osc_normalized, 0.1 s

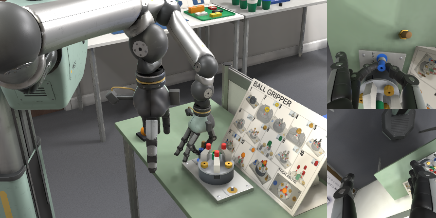R 361 -303 396, 0 0 -100, 0 100 0, 126, tips 0 -75 145, 23 74 147, 0 74 147, -23 74 147. L 476 190 61, -2 -2 -100, 88 48 -2, 13, tips 0 16 145, 23 -86 142, 0 -14 147, -23 -78 145. Base. Camera 440 -1092 897, -6 88 -46, 100 5 -4

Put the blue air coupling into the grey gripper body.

[0.000, 0.000, 0.000, 0.000, 0.000, 0.000, -1.00, 0.000, 0.000, 0.000, 0.000, 0.000, 0.000, 0.000, 0.000, 0.000, 0.000, 0.000, 0.000, -0.001, -0.001, -0.009, 0.000, 0.000, 0.000, 1.00, 0.000, 0.000, 0.000, 0.000, 0.000, 0.000, 0.000, 0.000, 0.000, 0.000, 0.000, 0.000, 0.000, 0.000, 0.000]
